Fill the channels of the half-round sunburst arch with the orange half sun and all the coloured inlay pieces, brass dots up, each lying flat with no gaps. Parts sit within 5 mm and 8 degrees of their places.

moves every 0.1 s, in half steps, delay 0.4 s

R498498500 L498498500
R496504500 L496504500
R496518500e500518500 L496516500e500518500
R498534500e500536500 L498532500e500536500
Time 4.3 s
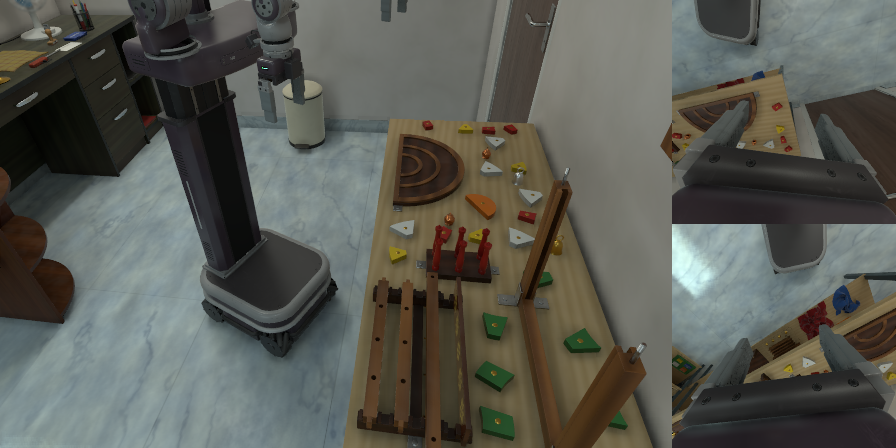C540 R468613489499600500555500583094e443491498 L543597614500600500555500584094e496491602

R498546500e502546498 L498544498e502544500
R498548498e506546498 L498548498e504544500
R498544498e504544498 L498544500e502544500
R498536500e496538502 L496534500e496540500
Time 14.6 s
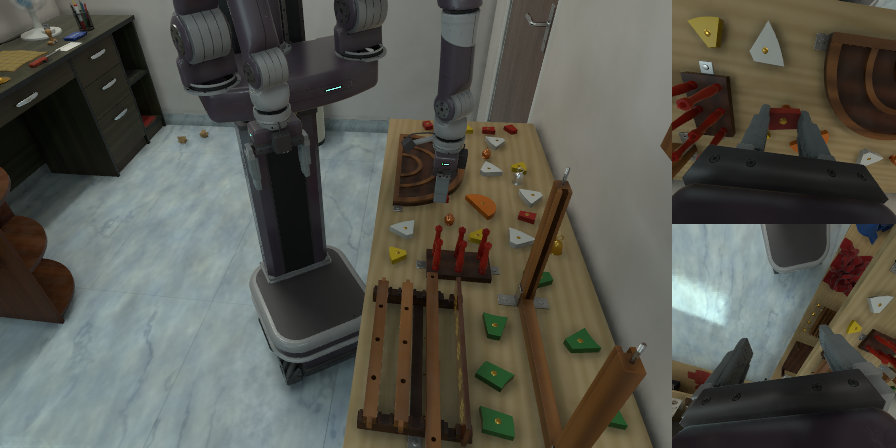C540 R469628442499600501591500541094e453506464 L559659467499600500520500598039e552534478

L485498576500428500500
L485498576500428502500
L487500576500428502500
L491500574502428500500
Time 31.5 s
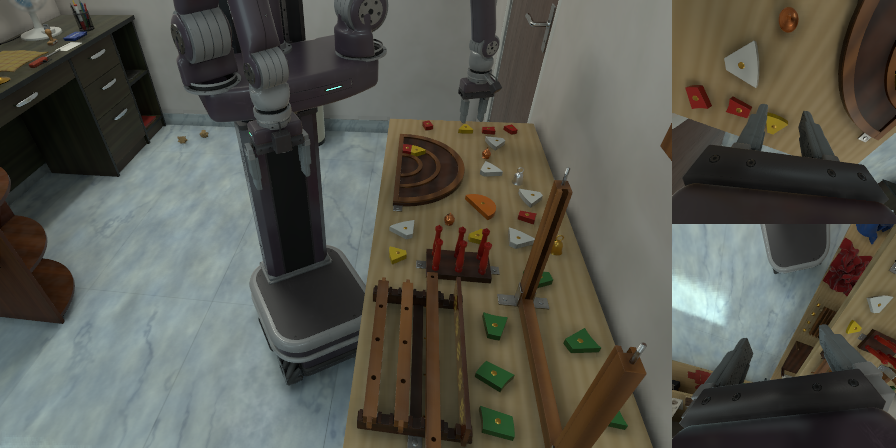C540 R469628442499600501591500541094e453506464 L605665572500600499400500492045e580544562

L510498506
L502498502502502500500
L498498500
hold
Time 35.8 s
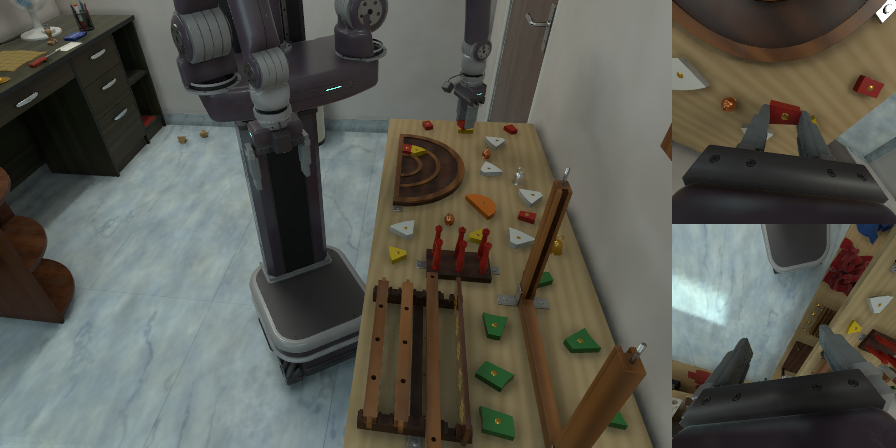C540 R469628442499600501591500541094e453506464 L594665563501600500476500597039e578541558

L430498454500576500500
L432500456500572500500
L438506458500568500500
L450514466500560500500
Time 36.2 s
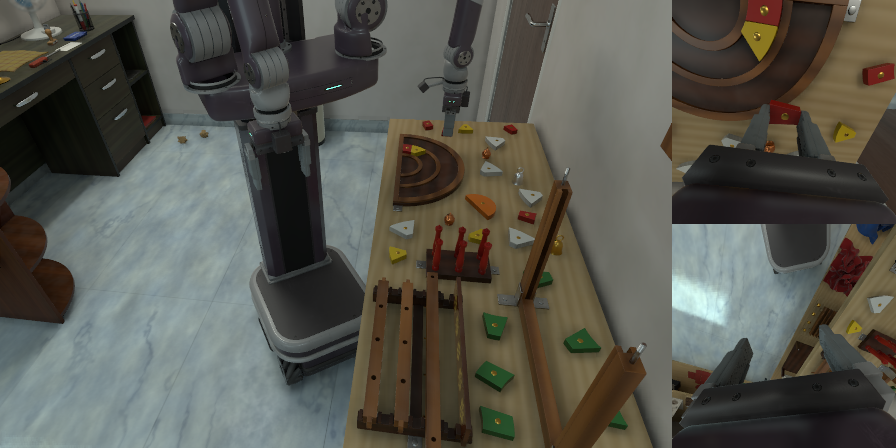C540 R469628443499600500591500541094e452507464 L578665551500600500540500591039e579538551

L464522476498550500500
L476524486498534500500
L488522496500514500500
L496514500
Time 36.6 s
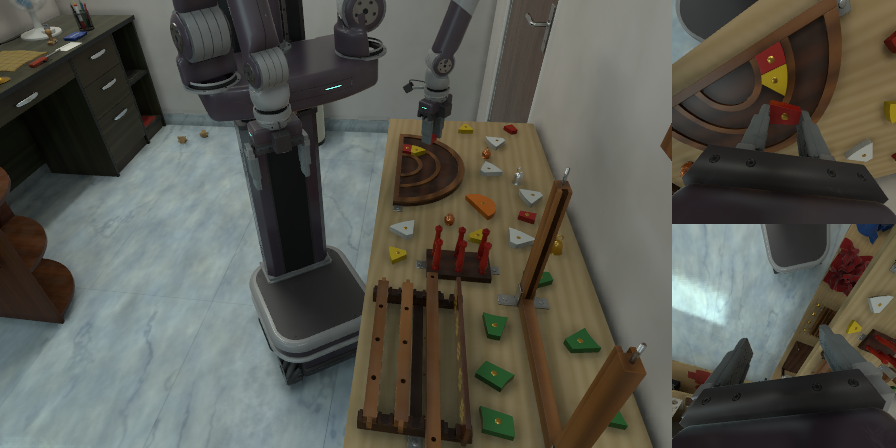C540 R469628442499600501591500541094e452507464 L566666543501600501577499564039e579540546

L498504500500500500500
hold
L498498500
hold
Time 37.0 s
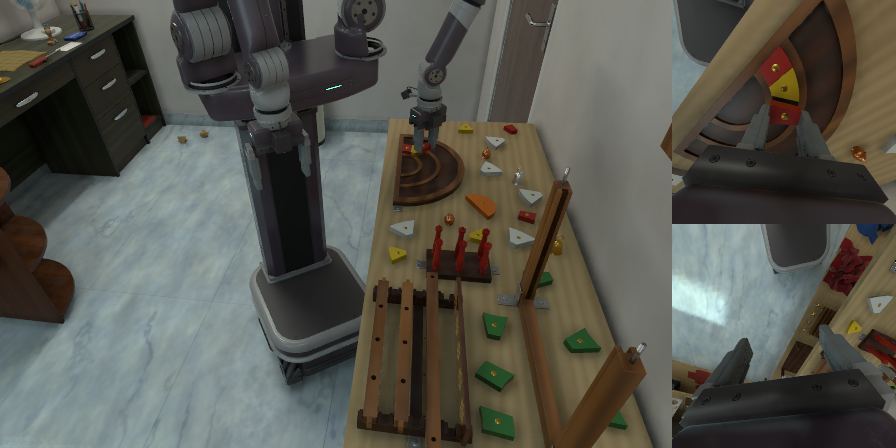C540 R469628442499600501591500541094e452507464 L562671540500600500589500546039e581548542

L498504500
L500514500
L500520500
L498518500
L498512502500498500500
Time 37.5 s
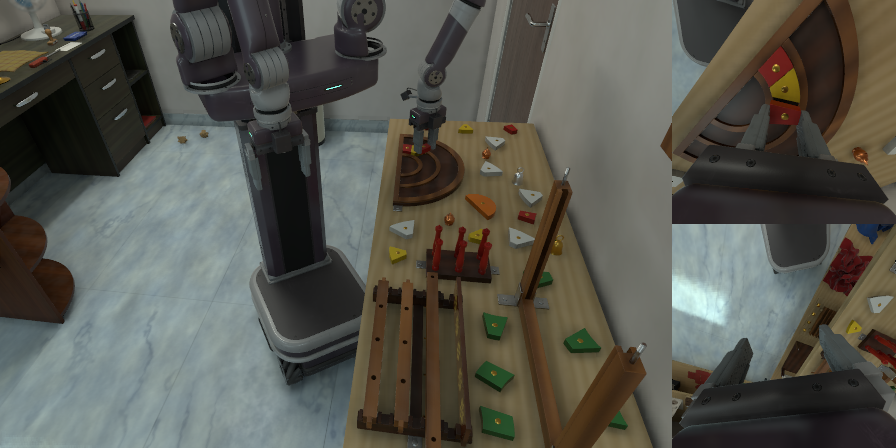C540 R469628442499600501591500541094e452507464 L562671540500600500589500546039e581548542

L496508502500496500500
L498506502
L496504502500498500500
L496502502
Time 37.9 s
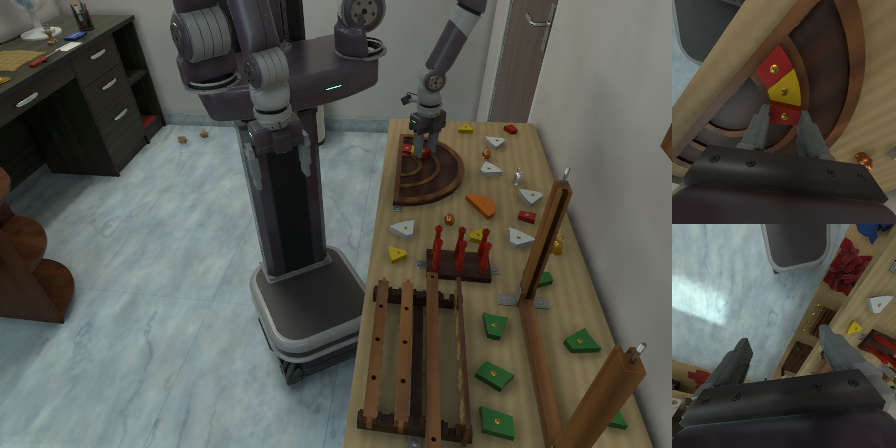C540 R469628442499600501591500541094e452507464 L562675540500600500589500546039e582552542

L498500500
hold
hold
L498498500500500500510
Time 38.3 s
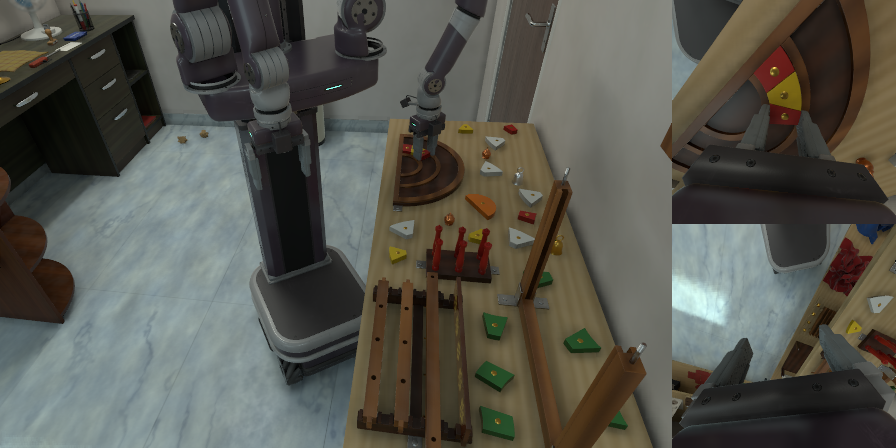C540 R469628442499600501591500541094e452507464 L562677541500600500587500549039e582554543

L498498500500500500507
hold
hold
L498492500
L498478500
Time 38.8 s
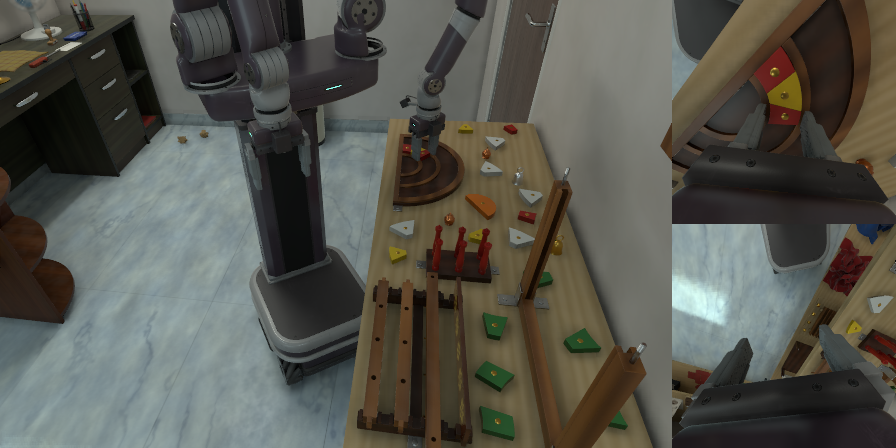C540 R469628442499600501591500541094e452507464 L562677541500600500587500549046e582554543

L502462504500496500500
L512448514500492500500
L526450532500482500500
L544464552500468500500
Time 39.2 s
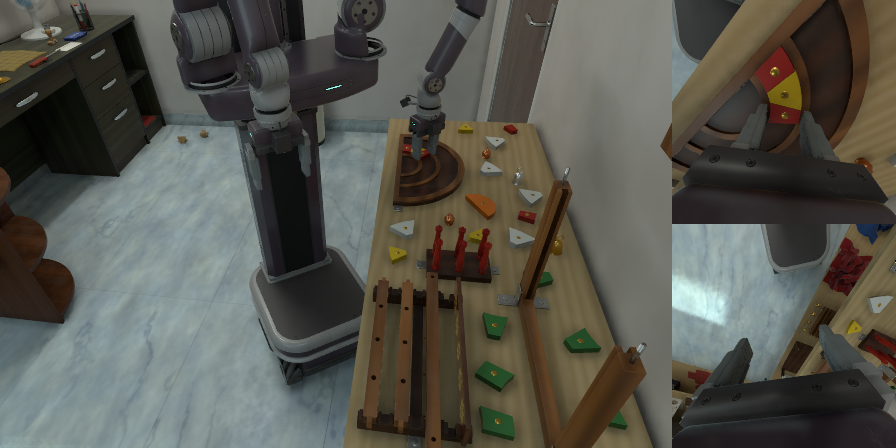C540 R469628442499600501591500541094e452507464 L562676541500600500587500549046e582554543

L556478566500460500500
L563490572500458500500
L563498572500458500500
L563500572500458500500
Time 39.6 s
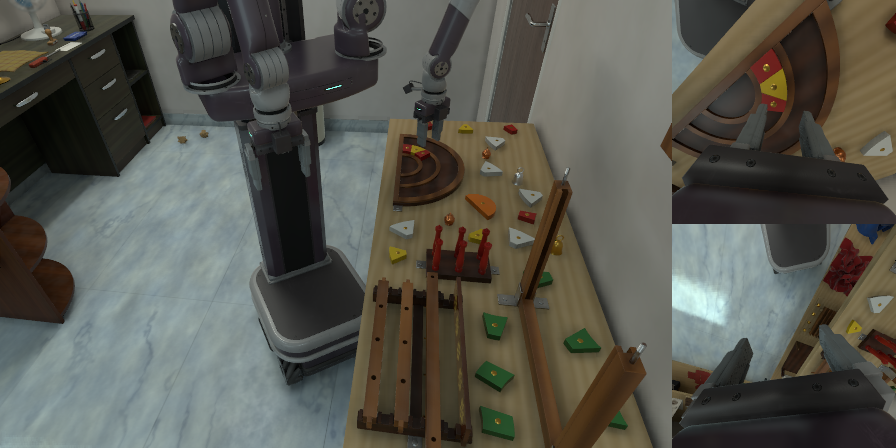C540 R469628442499600501591500541094e452507464 L568666547500600500580500561046e578540550

L563500572502458500500
L563498572502458498500
L562498570500458498500
L558498568500460500500
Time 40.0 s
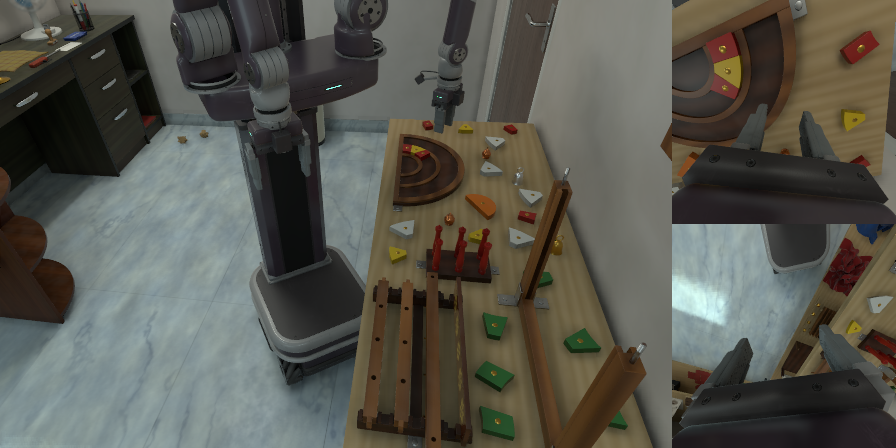C540 R469628443499600501591500541094e452507464 L582665564500600500556500583046e576539561

L550498558502468500500
L536498542502476498500
L520498524502486498500
L508498510
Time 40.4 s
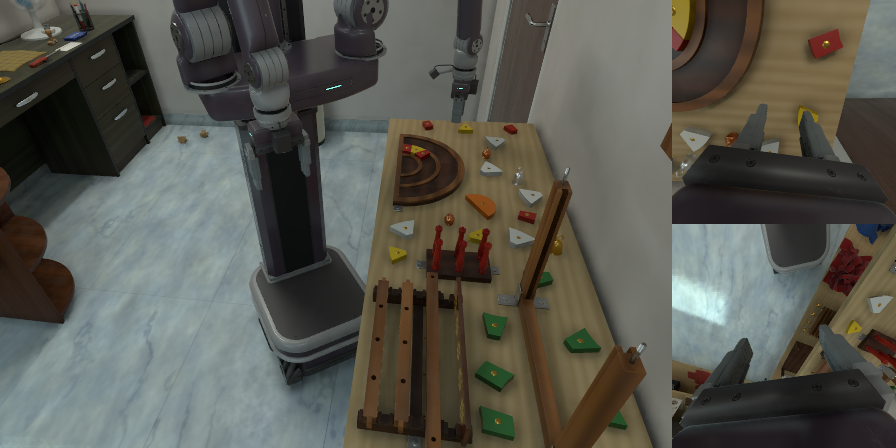C540 R469628442499600501591500541094e452507464 L594665577500600499531501595046e576541567

hold
L498498498500500500500
hold
hold
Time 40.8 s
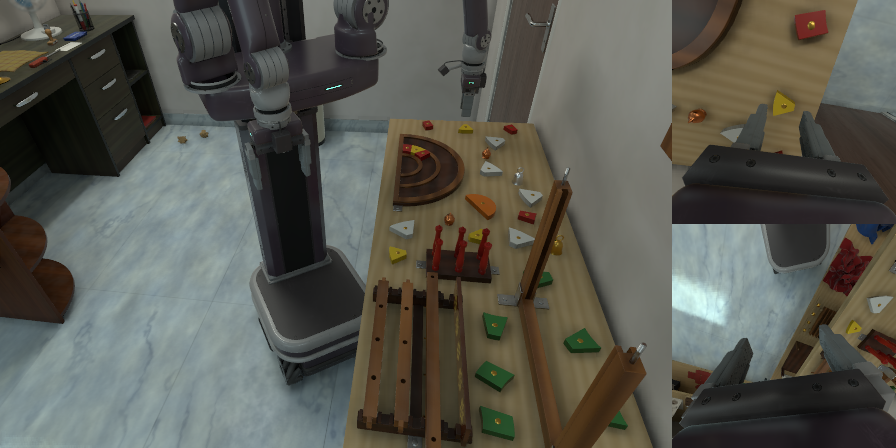C540 R469628443499600501591500541094e452507464 L601665585500600500516500599046e577544571

hold
L498514500500500500506
L498532500
L498542500
L498546500
L498542500
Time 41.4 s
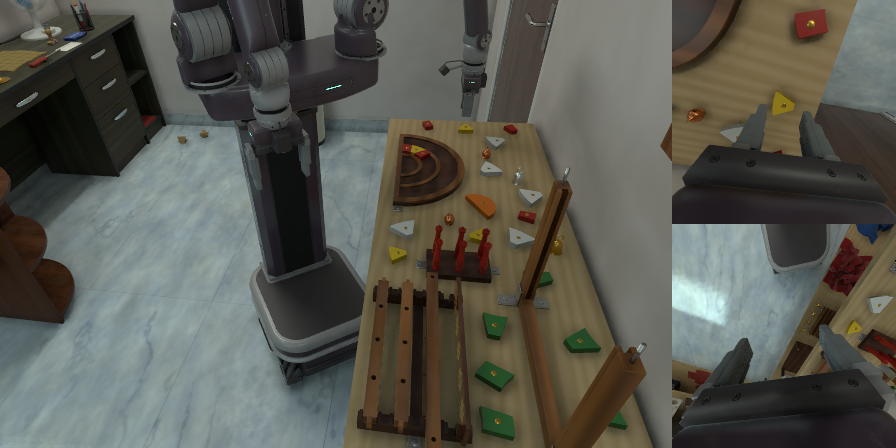C540 R469628442499600501591500541094e452507464 L601666585500600500516500599048e577546572

L498532500
L498522500
L498514500
L498506500
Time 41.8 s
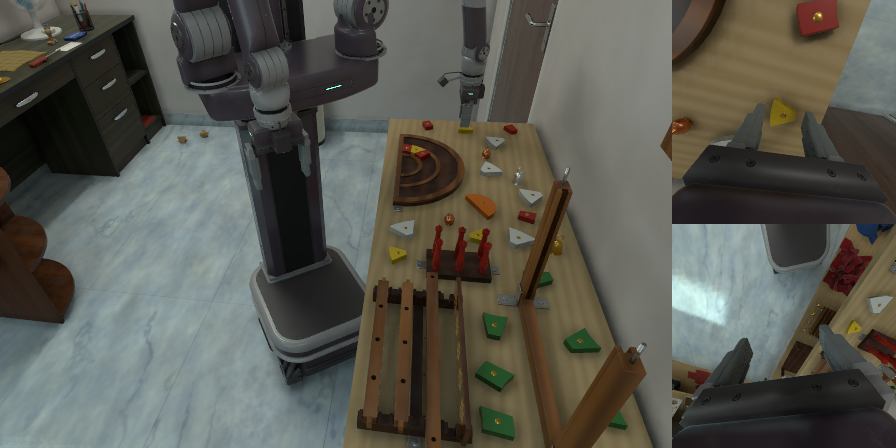C540 R469628443499600501591500541094e452507464 L601676586500600500516500599052e579555573

hold
hold
hold
L500498498500502500482
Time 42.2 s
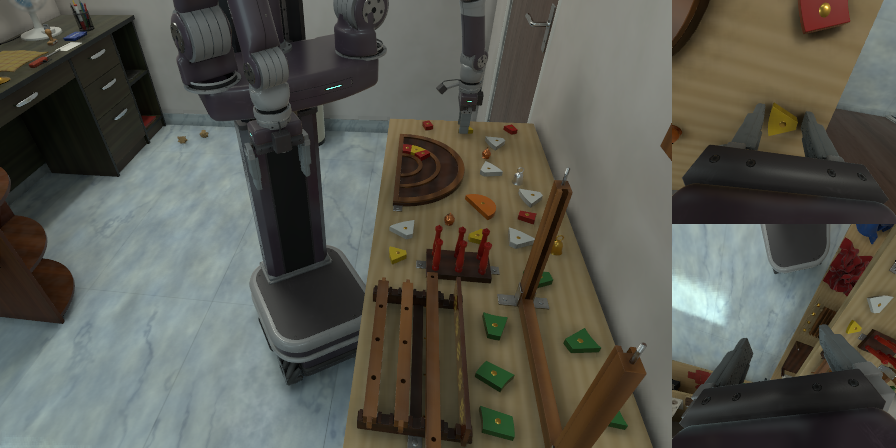C540 R469628443499600501591500541094e452507464 L601680586500600500516500599052e579558573

hold
L498498500
hold
L498492500500500498495
L498478500
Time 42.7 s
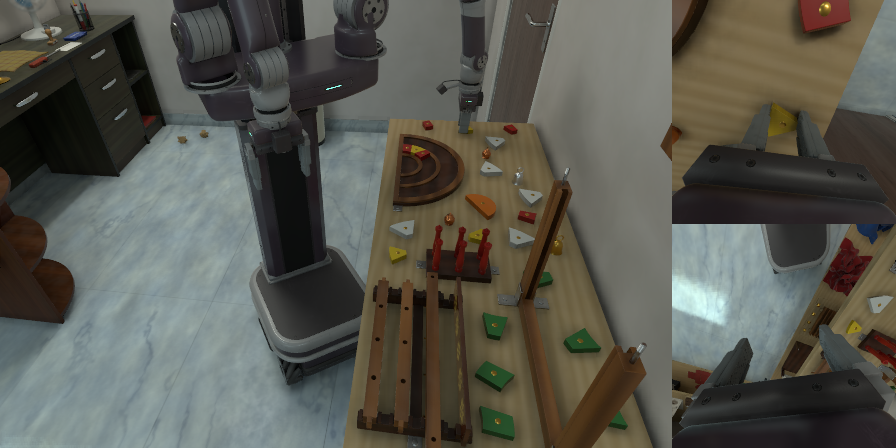C540 R469628443499600501591500541094e452507464 L601680586500600500517500599038e580558573

L496462496500496500500
L494446492500492502500
L484440476500474500500
L466446454500448500500
L454464436500430500500
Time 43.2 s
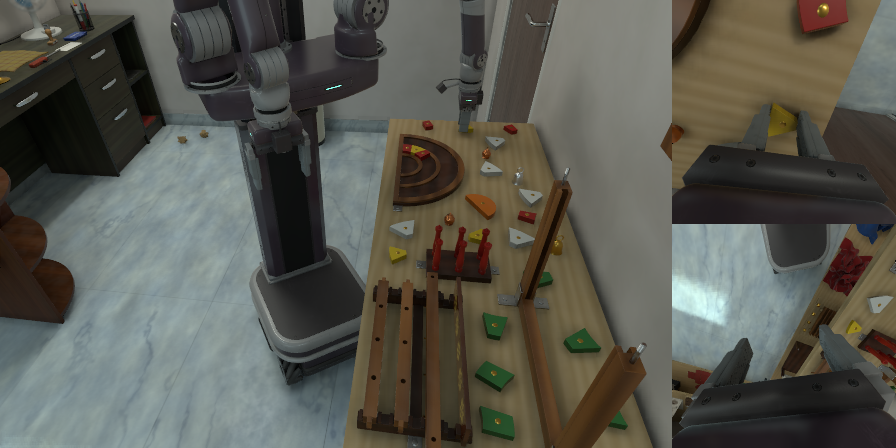C540 R469628443499600501591500541094e452507464 L601678586501600500517500599038e579556573

L449484424498424502500
L445496422498424502500
L445498422498424500500
Re500500502 L445498422500424500500e504492450
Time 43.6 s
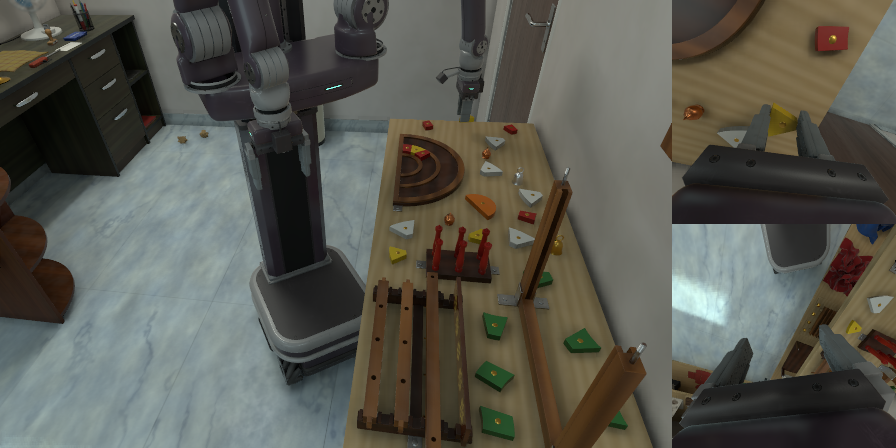C540 R469628443499600500591500541094e452507464 L598666580501600501495499600038e577544569

L443498422500424502500e502496444
L445498422498424500500e500498442
L445498422498424500500
L447500426498426500500
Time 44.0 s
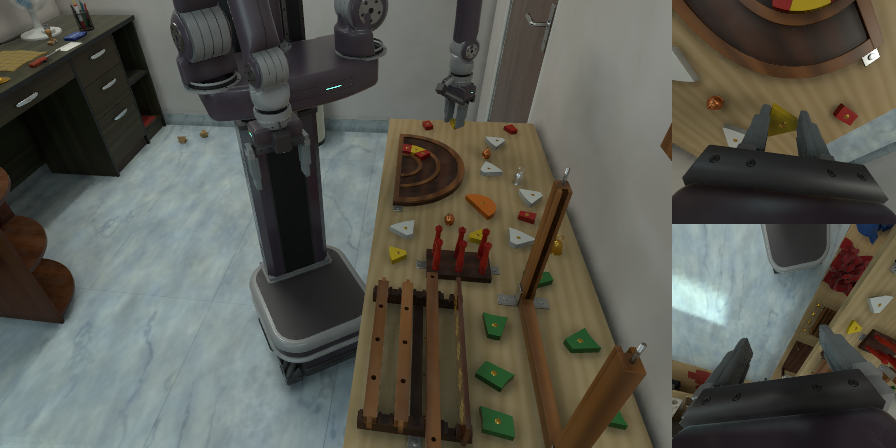C540 R469628442499600501591500541094e452507464 L586664563501600500442500581038e577539560

L450504432500432500500
L458512442498442500500
L468522456498450500500
L480528474498464500500
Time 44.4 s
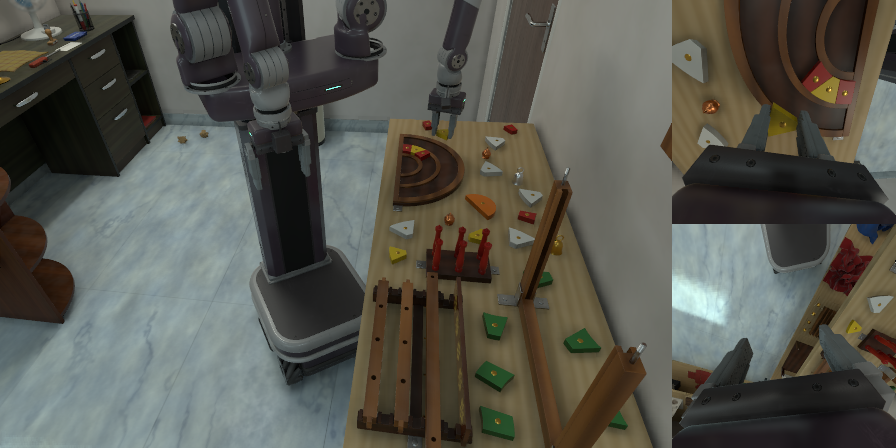C540 R469628442499600500591500541094e452507464 L573664544500600501404500530038e578539543

L488526490498484500500
L496516498500496498500
L498506500
L498500500500500500500
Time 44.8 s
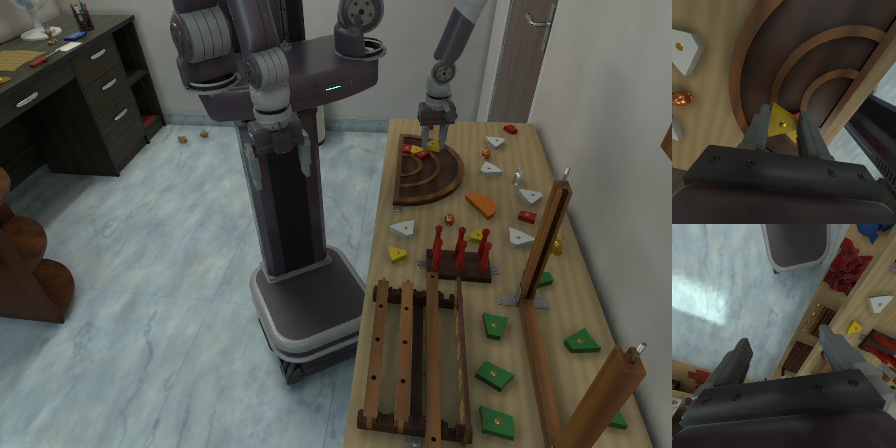C540 R469628442499600501591500541094e452507464 L565668533500600501401500488038e579544532

hold
hold
L498508502500498500500
L496518504
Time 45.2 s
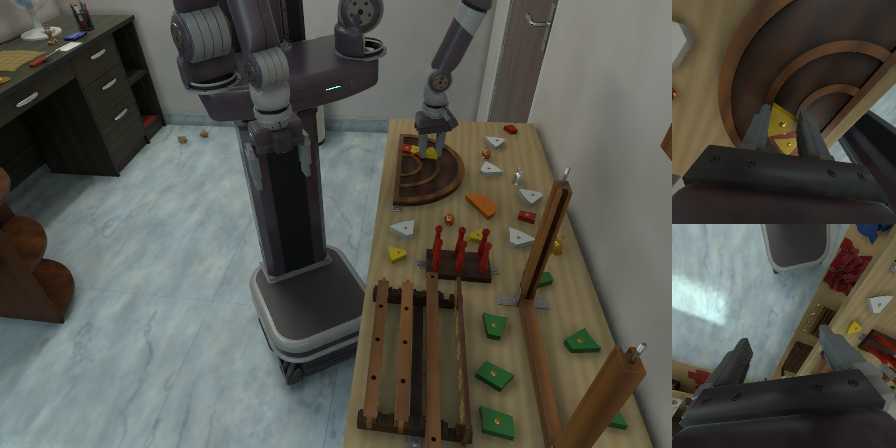C540 R469628442499600501591500541094e452507464 L565671532500600500401500484038e580547531

L496520502498498500500
L498514502
L498510502500498498500
L498506502500496498500
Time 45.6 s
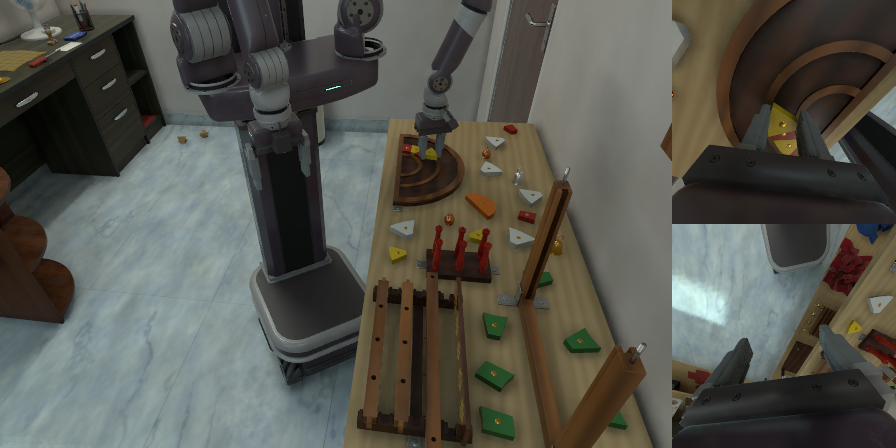C540 R469628442499600501591500541094e452507464 L565673532500600500401500483038e580548531

L498504502500496500500
L498504502
hold
hold
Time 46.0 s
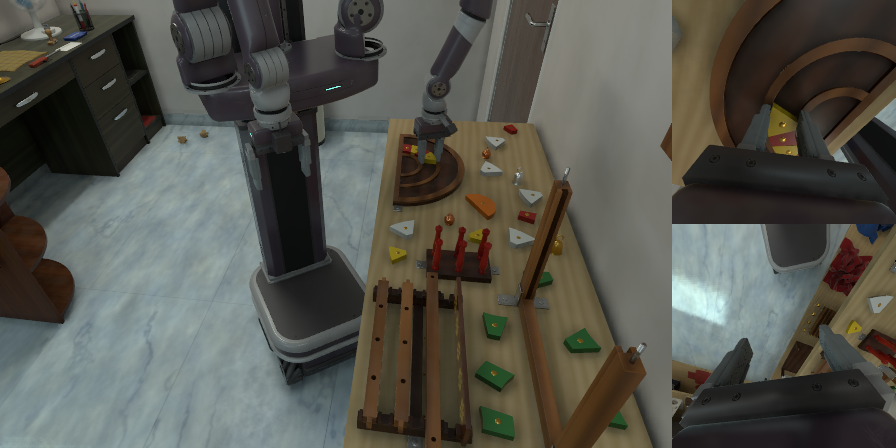C540 R469628442499600501591500541094e452507464 L565677533500600500402500481038e581553533

L498500500500500500510
L498500500500500500507
L498496500
L498484500
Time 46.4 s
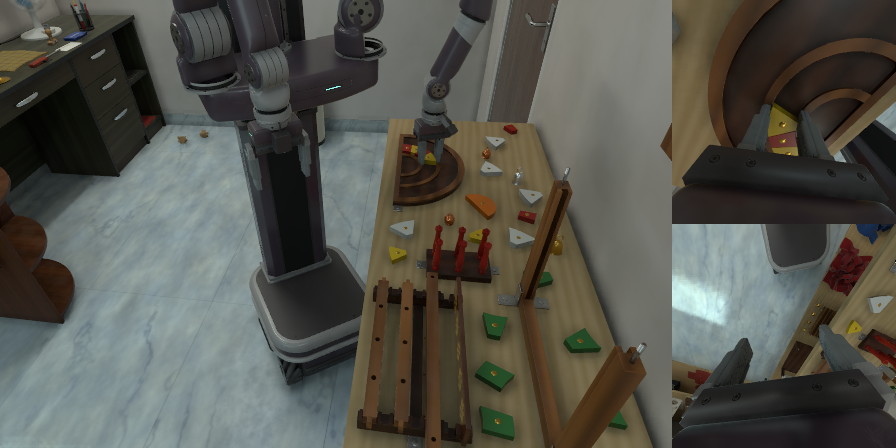C540 R469628442499600501591500541094e452507464 L565677533500600500402500480038e581553533

L500468502
L510452508500508500500
L526444518500518500500
L552456534500532500500
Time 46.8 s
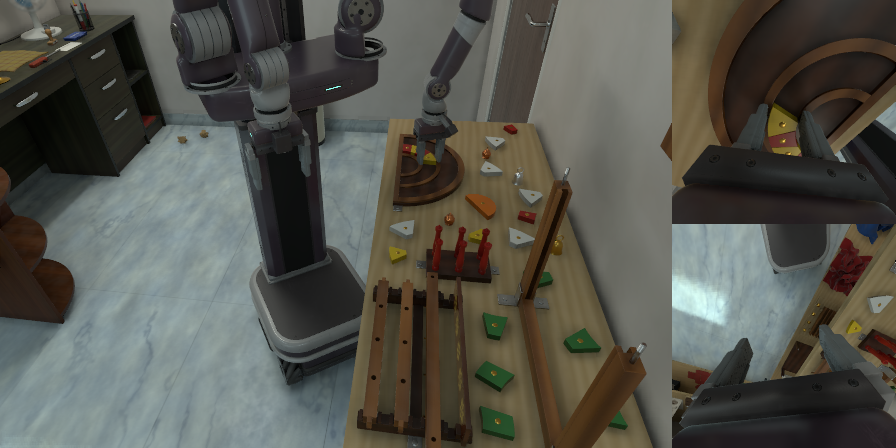C540 R469628442499600501591500541094e452507464 L565676533500600500402500480045e581552533

L576474549500546500500
L588488557500550500500
L588496559500550500500
L588498557502550500500
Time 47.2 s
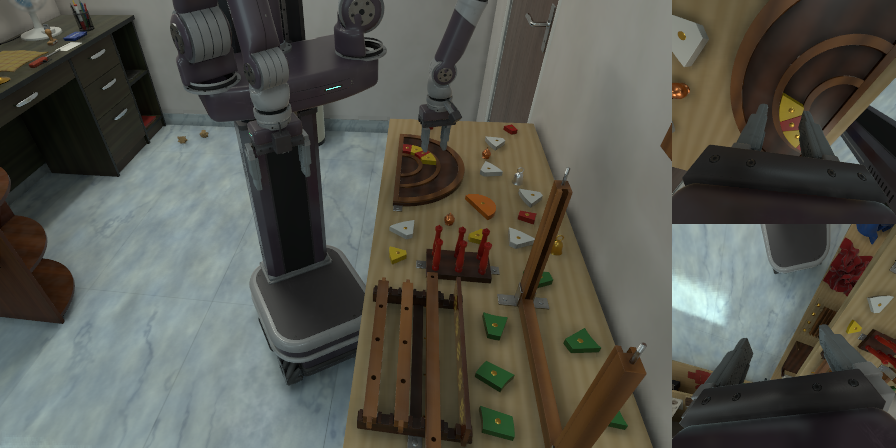C540 R469628442499600501591500541094e452507464 L571666537500600500400500494045e579540538

L590498555502552498500
L590498557500552498500
L588498559500550500500
L588498559500550500500
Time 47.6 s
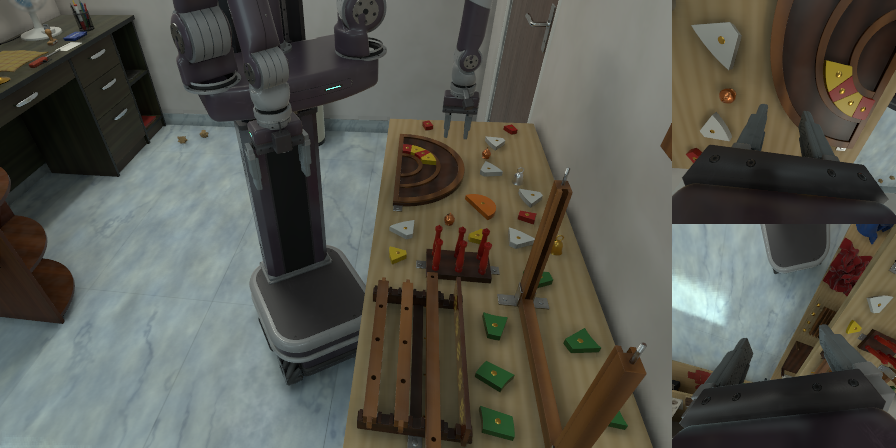C540 R469628442499600501591500541094e452507464 L590665550499600500405499532045e581539548

L588500557500552498500
L586500555500552498500
L586498555502550498500
L584498555502548498500
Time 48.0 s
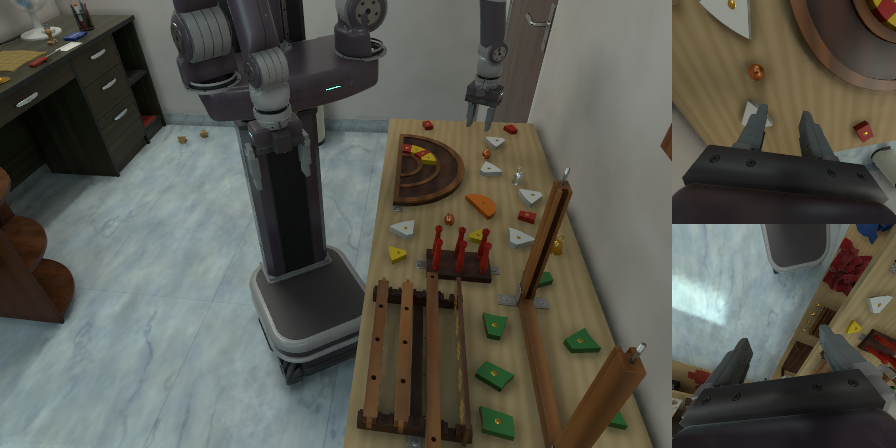C540 R469628442500600501591500541094e452507464 L610664562499600500424500565045e584544555

L576500551500544498500
L560500538500534498500
L540500526502524498500
L520498512502514498500
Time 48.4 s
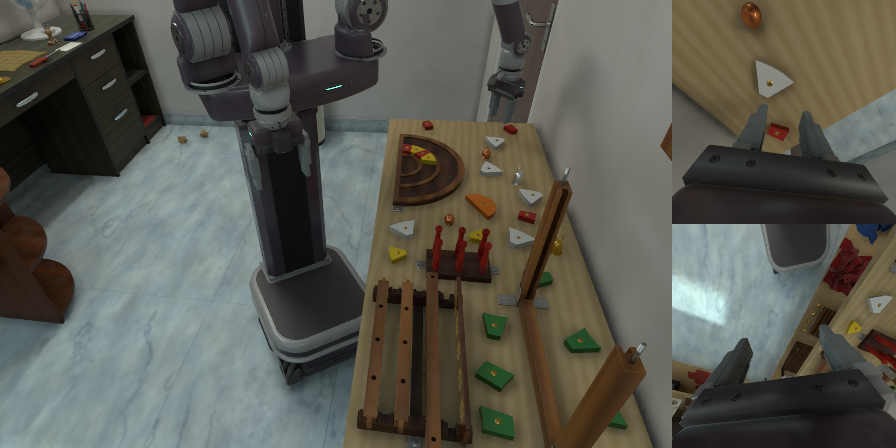C540 R469628442500600501591500541094e452507464 L627664573499600500450500587045e587551559

hold
hold
hold
L498516502500500500508
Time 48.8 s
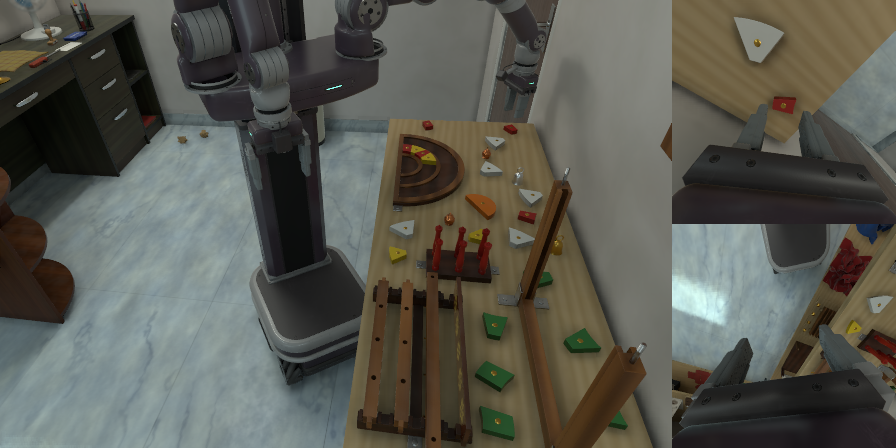C540 R469628443499600501591500541094e452507464 L639665581499600500472500596045e588563562

L500532502
L498542502
L498546500
L498542500
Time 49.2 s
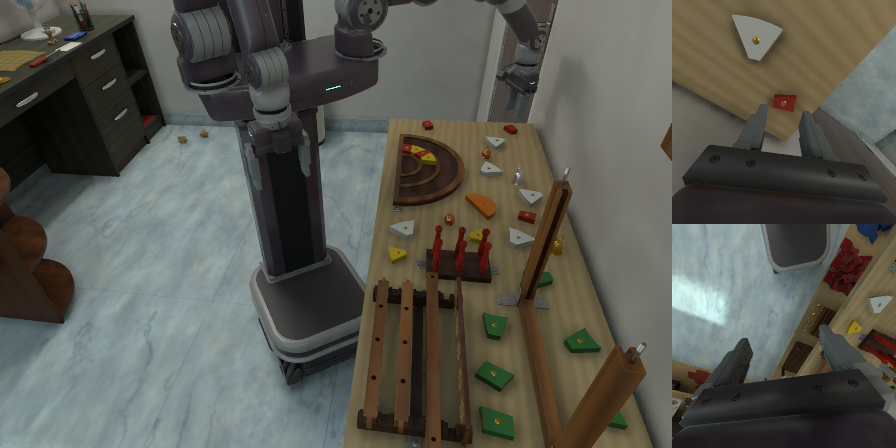C540 R469628442499600501591500541094e452507464 L639666581500600500473500596053e589565562

L498532500
L498522500
L498514500500500498500
L498506500
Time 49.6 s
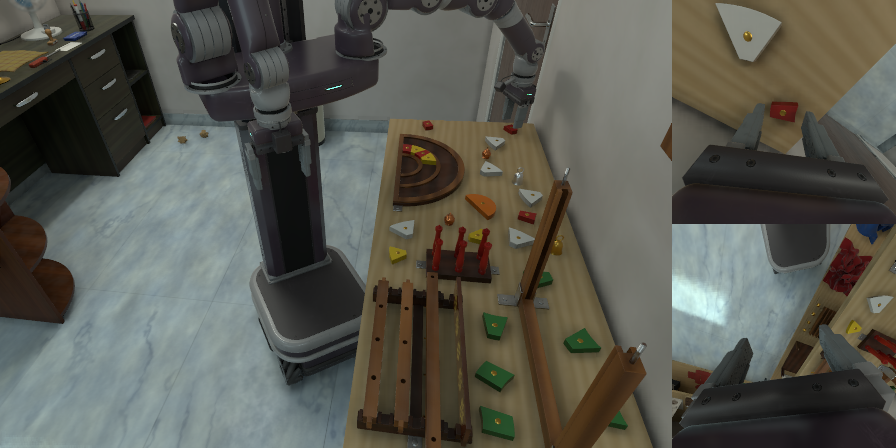C540 R469628442499600501591500541094e452507464 L639675581499600500473500596053e589573562

L498500500
hold
hold
L498498500500500500482
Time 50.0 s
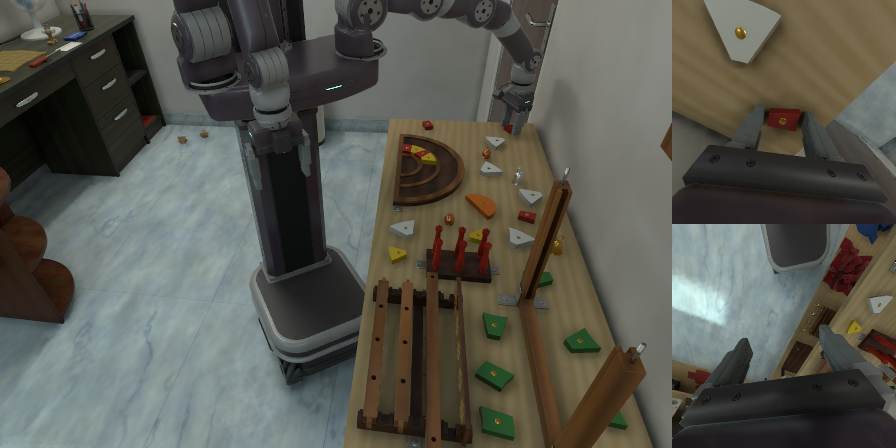C540 R469628442499600501591500541094e452507464 L639680581500600500473500596053e588579562

hold
hold
hold
L498494500
L498482500500500500494
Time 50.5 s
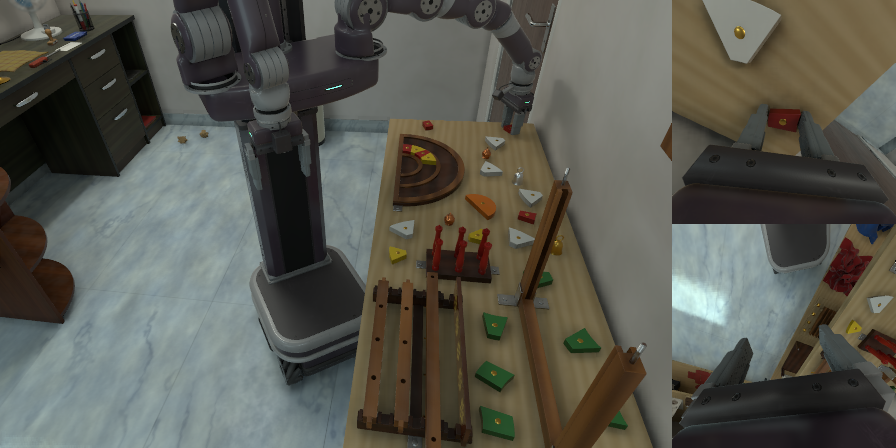C540 R469628442499600501591500541094e452507464 L639680581500600500473500596040e588580562

L498468500
L492450494500496500500
L480438488500492500500
L458442472500482500500
L434456454500472500500
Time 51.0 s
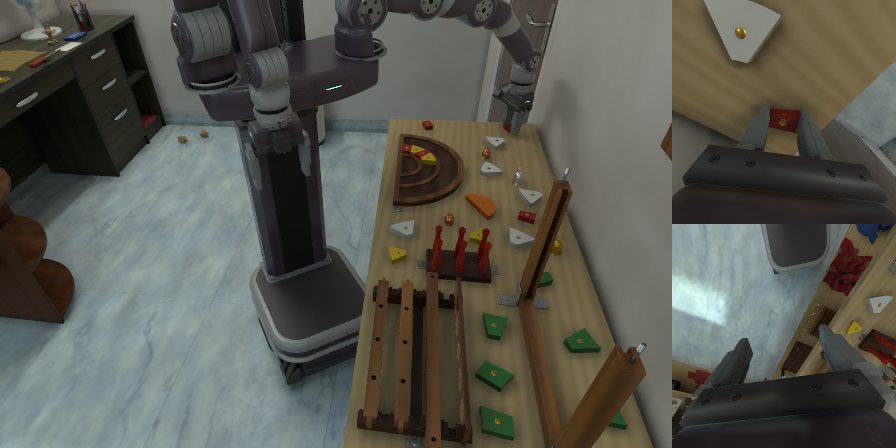C540 R469628442499600501591500541094e452507464 L639678581500600500473500596040e588576562

L420474443500468502500
L416488441498468502500
L414496439498466502500
L414498439498466502500
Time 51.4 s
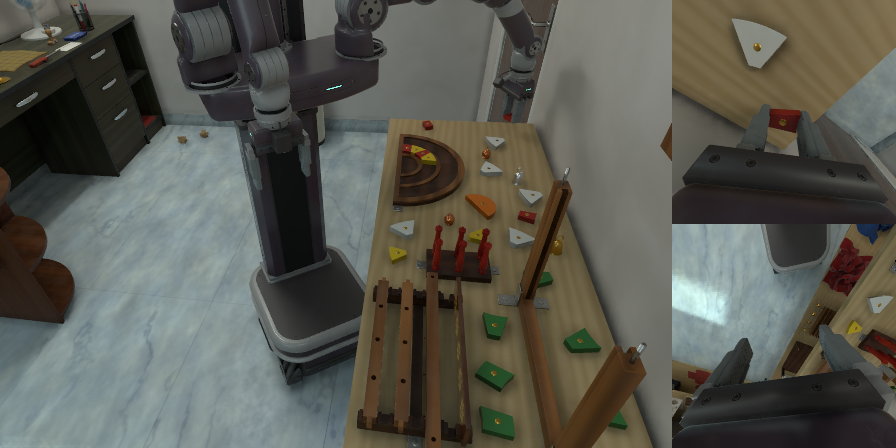C540 R469628442499600501591500541094e452507464 L635667578501600501466500594040e588561561

L414498439500468502500
L414498439500468502500
L414498439498466500500
L414498439498466500500
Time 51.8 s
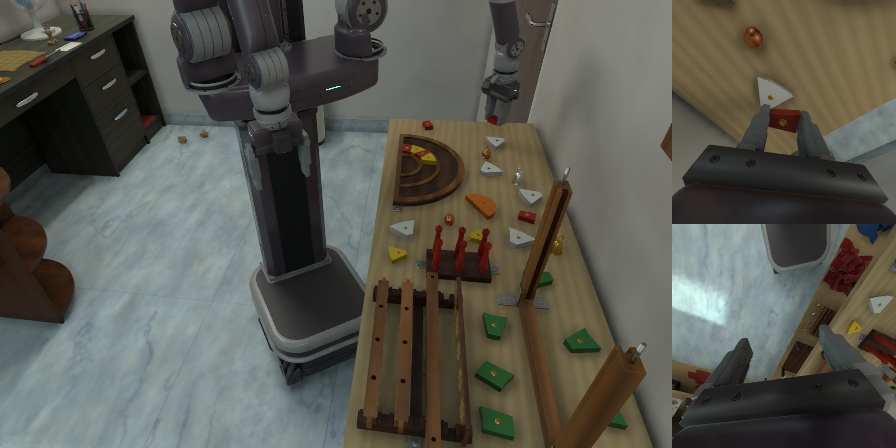C540 R469628442499600501591500541094e452507464 L615664564501600501441500581040e584545554

L416498439500468502500
L416498441500468502500
L416498441500468500500
L416498441500468500500
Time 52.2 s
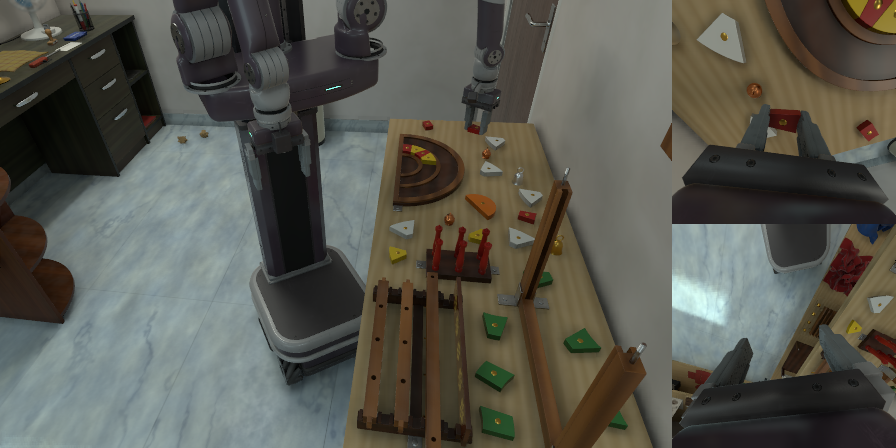C540 R469628442499600501591500541094e452507464 L599664552501600500425500566040e582540549

L420502445498470500500
L428506451498472500500
L444516462498476502500
L460524474498482502500
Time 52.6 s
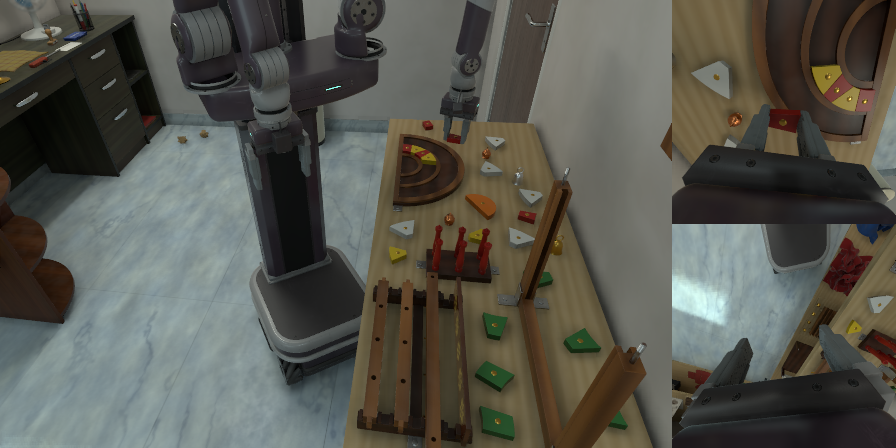C540 R469628442499600501591500541094e452507464 L581664539501600501411500546040e580538538

L478526486498490500500
L492522496
L496514500500498500500
hold
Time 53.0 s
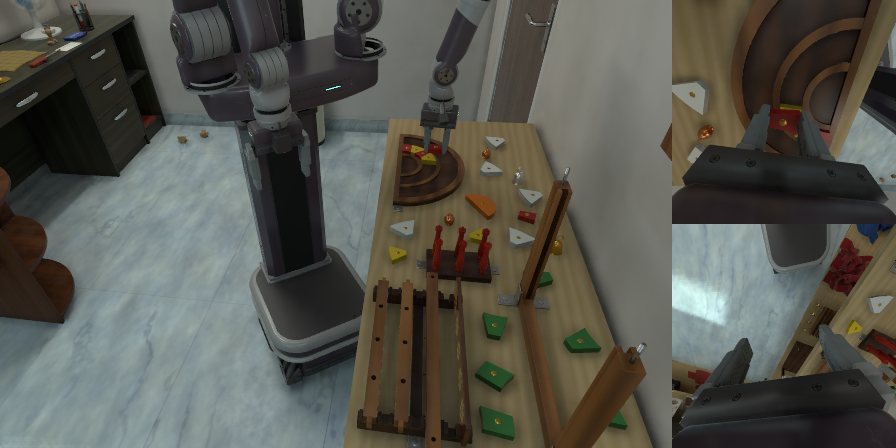C540 R469628442499600501591500541094e452507464 L566666528500600501403500526040e578541526

hold
hold
L500508500500498498500
L500520500500496498500
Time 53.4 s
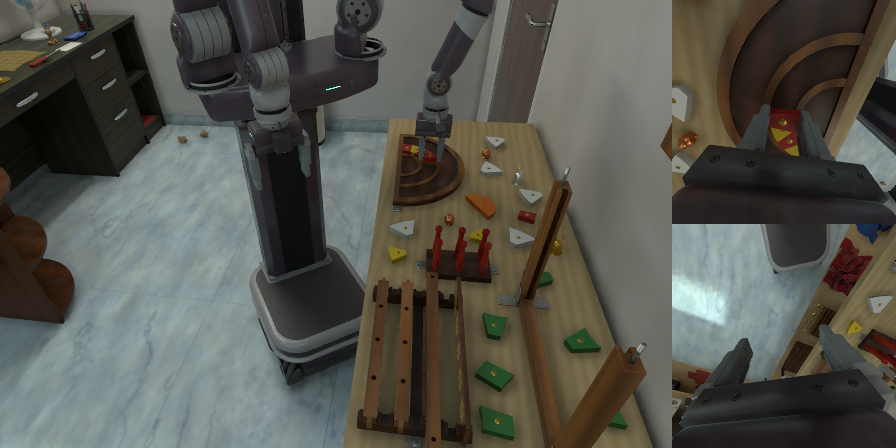C540 R469628442499600501591500541094e452507464 L564671526500600500402500521040e579547524

L500520500500496500500
L498514500
L498510502500496500500
L498506504
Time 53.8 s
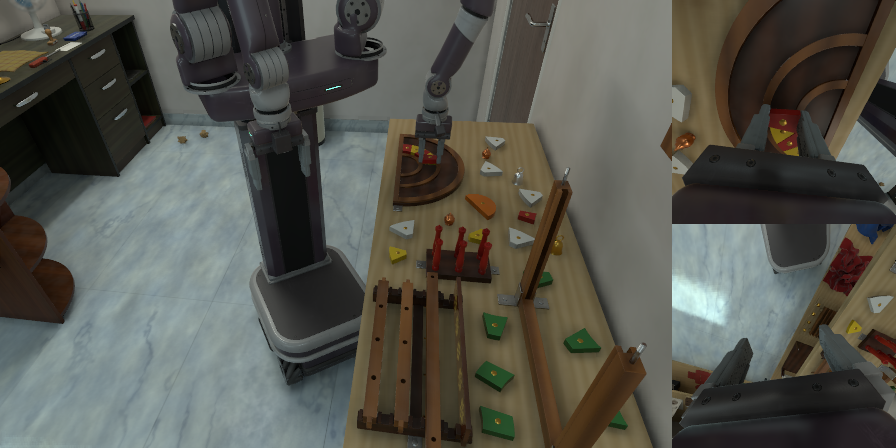C540 R469628442499600501591500541094e452507464 L564673526501600500402500519040e579548523

L498504504500498498500
L498504502500498498500
hold
hold
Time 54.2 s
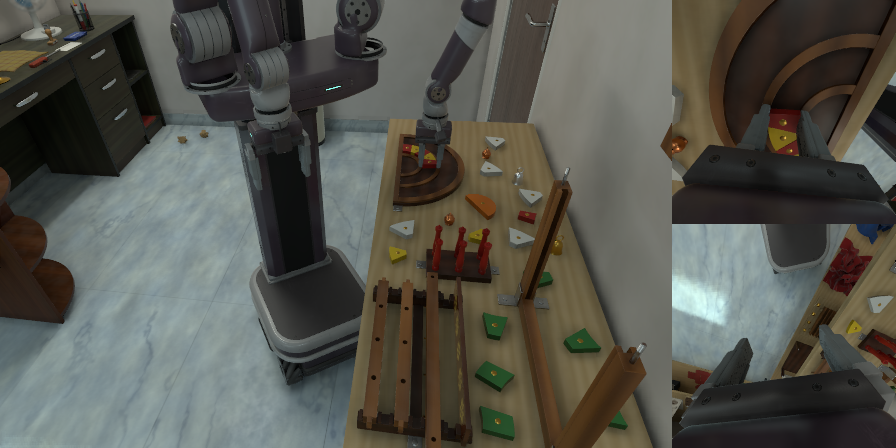C540 R469628442499600501591500541094e452507464 L564677527500600500401500517040e580552524

hold
L498498500500500500510
L498498500500500500507
hold
hold
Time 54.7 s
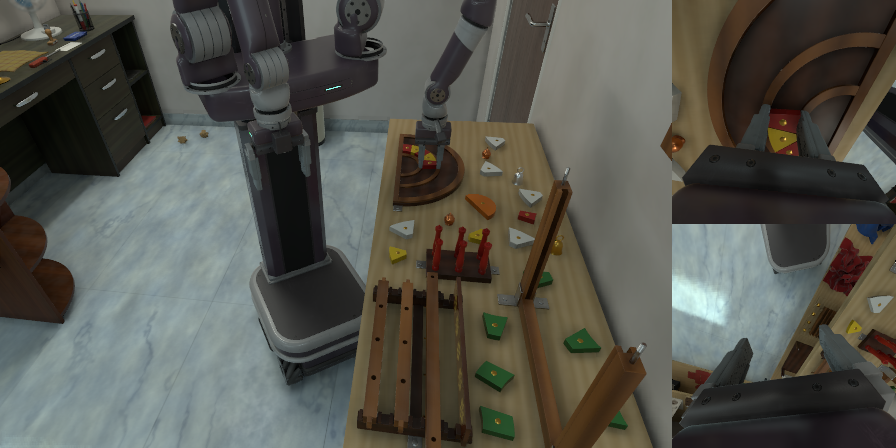C540 R469628442499600501591500541094e452507464 L564677527501600500401501516040e580553524

L498490502
L498476502
L500458508500504500500
L502444522500512500500
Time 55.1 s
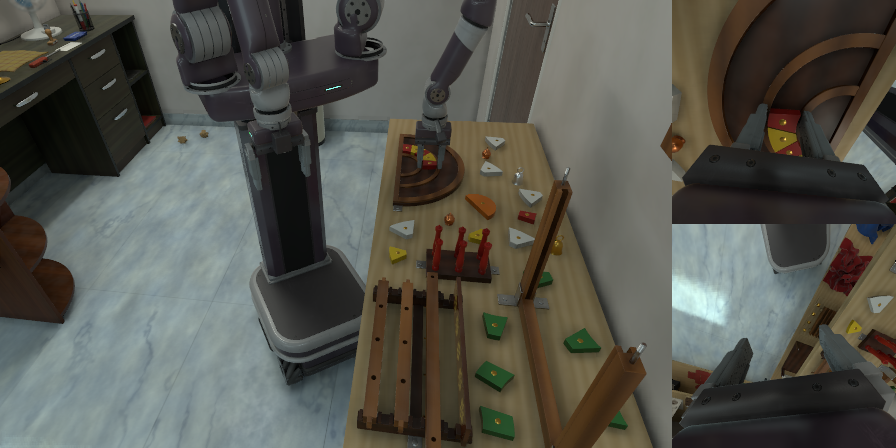C540 R469628442499600501591500541094e452507464 L564677527501600501401501516047e580553524

L506448550500524500500
L511464582500538500500
L515482602500546502500
L515494610500548502500
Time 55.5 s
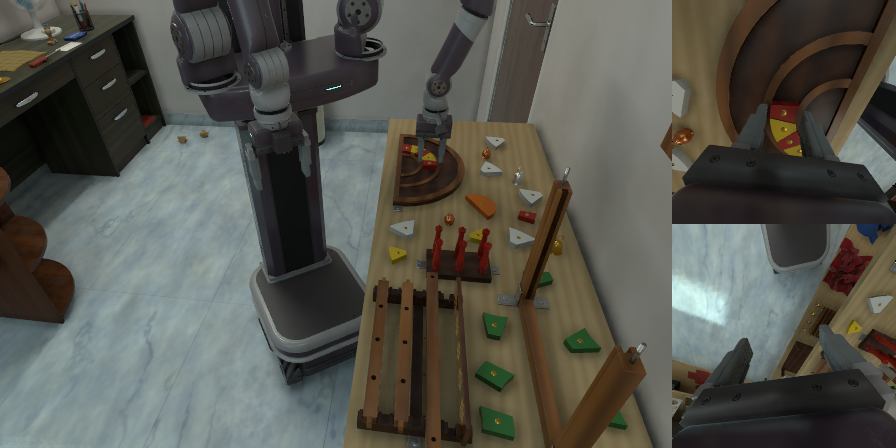C540 R469628442499600501591500541094e452507464 L564669529501600500402501520047e579545527

L515498612502550500500
L515500610502550498500
L515500608502548500500
L515498610502548500500
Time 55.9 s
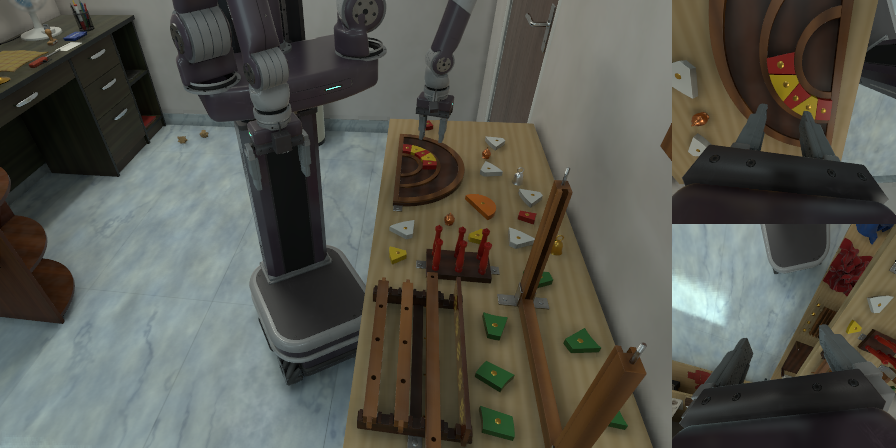C540 R469628442499600501591500541094e452507464 L567664546500600499411501545047e577539545

L517498608502548500500
L515500604502546500500
L513500588502540500500e478508546
Re500500500 L512498566500528500500e476508526
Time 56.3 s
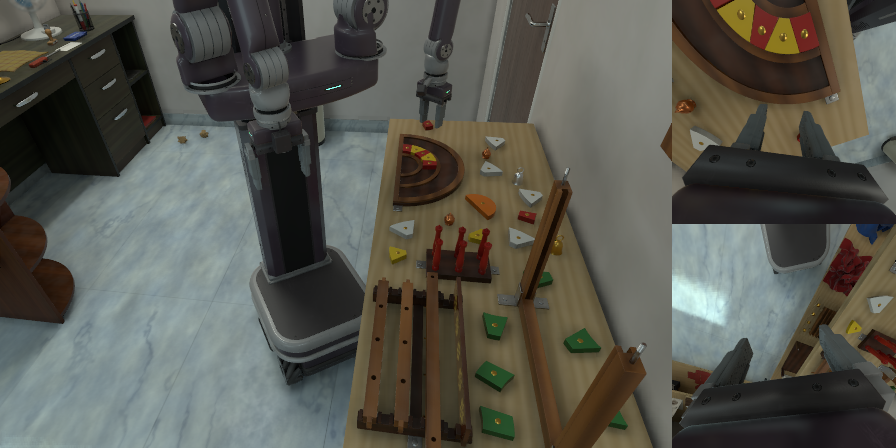C540 R469628442499600501591500541094e452507464 L571664570500600499433501574047e570538568

L508496542500518500500
hold
L500498504
hold
